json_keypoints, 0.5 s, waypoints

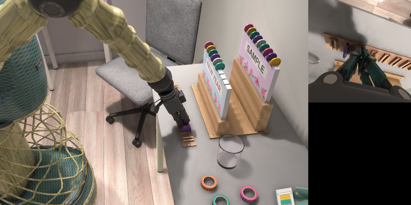R 767 -130 44, 38 7 -92, -17 98 0, 5. Camera 702 -959 874, -4 74 -67, 100 4 -2
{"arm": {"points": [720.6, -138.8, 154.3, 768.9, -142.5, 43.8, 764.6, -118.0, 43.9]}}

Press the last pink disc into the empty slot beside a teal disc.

{"arm": {"points": [721.5, -138.0, 197.6, 770.2, -139.8, 87.5, 766.8, -120.1, 87.4]}}
